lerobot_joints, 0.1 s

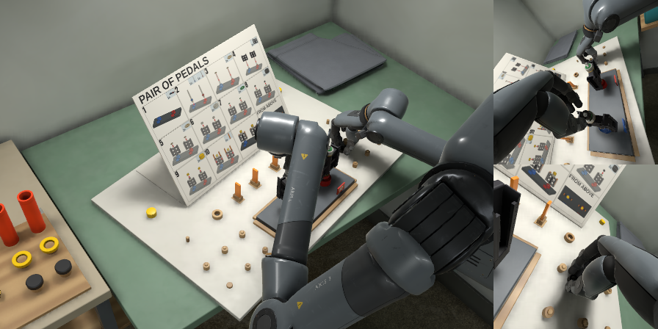R joints -12 12 -14 114 -6 -66 25, 482 -254 29, 0 0 -100, 99 -16 0, 12, tips 17 30 125, 25 59 125, 6 59 125, -13 40 67. L joints 21 37 -36 130 49 -78 -1, 449 29 180, -1 0 -100, -44 90 0, 19, tips 17 -28 124, 25 -63 124, 6 -64 124, -13 -42 58. Torso joints 719. Base. Camera -34 740 1045, 46 -54 -71, -75 -66 0
{"right_j1.pos": -12.3, "right_j2.pos": 11.8, "right_j3.pos": -13.9, "right_j4.pos": 114.3, "right_j5.pos": -6.1, "right_j6.pos": -65.6, "right_j7.pos": 25.3, "right_grip.pos": 12, "right_thumb_x.pos": 17.0, "right_thumb_y.pos": 30.4, "right_thumb_z.pos": 124.6, "right_index_x.pos": 24.5, "right_index_y.pos": 58.6, "right_index_z.pos": 125.0, "right_middle_x.pos": 5.6, "right_middle_y.pos": 58.9, "right_middle_z.pos": 125.0, "right_ring_x.pos": -13.1, "right_ring_y.pos": 40.3, "right_ring_z.pos": 67.2, "left_j1.pos": 21.1, "left_j2.pos": 37.0, "left_j3.pos": -36.1, "left_j4.pos": 130.0, "left_j5.pos": 49.0, "left_j6.pos": -78.3, "left_j7.pos": -0.8, "left_grip.pos": 20, "left_thumb_x.pos": 17.0, "left_thumb_y.pos": -28.1, "left_thumb_z.pos": 123.5, "left_index_x.pos": 25.0, "left_index_y.pos": -63.4, "left_index_z.pos": 124.4, "left_middle_x.pos": 5.6, "left_middle_y.pos": -63.9, "left_middle_z.pos": 124.4, "left_ring_x.pos": -13.5, "left_ring_y.pos": -42.3, "left_ring_z.pos": 57.8, "t1.pos": 719.3, "forward.pos": 0.0, "left.pos": 0.0, "turn_left.pos": 0.0}

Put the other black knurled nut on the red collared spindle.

{"right_j1.pos": -12.2, "right_j2.pos": 11.8, "right_j3.pos": -13.9, "right_j4.pos": 114.0, "right_j5.pos": -6.3, "right_j6.pos": -65.3, "right_j7.pos": 25.4, "right_grip.pos": 0, "right_thumb_x.pos": 17.0, "right_thumb_y.pos": 37.3, "right_thumb_z.pos": 123.1, "right_index_x.pos": 24.5, "right_index_y.pos": 57.2, "right_index_z.pos": 124.5, "right_middle_x.pos": 5.6, "right_middle_y.pos": 57.1, "right_middle_z.pos": 124.5, "right_ring_x.pos": -13.1, "right_ring_y.pos": 40.3, "right_ring_z.pos": 66.2, "left_j1.pos": 21.4, "left_j2.pos": 37.6, "left_j3.pos": -33.5, "left_j4.pos": 127.7, "left_j5.pos": 48.3, "left_j6.pos": -78.0, "left_j7.pos": 1.3, "left_grip.pos": 34, "left_thumb_x.pos": 16.5, "left_thumb_y.pos": -21.7, "left_thumb_z.pos": 123.4, "left_index_x.pos": 25.7, "left_index_y.pos": -71.4, "left_index_z.pos": 124.5, "left_middle_x.pos": 5.6, "left_middle_y.pos": -71.4, "left_middle_z.pos": 124.4, "left_ring_x.pos": -13.5, "left_ring_y.pos": -40.3, "left_ring_z.pos": 63.9, "t1.pos": 719.0, "forward.pos": 0.0, "left.pos": 0.0, "turn_left.pos": 0.0}
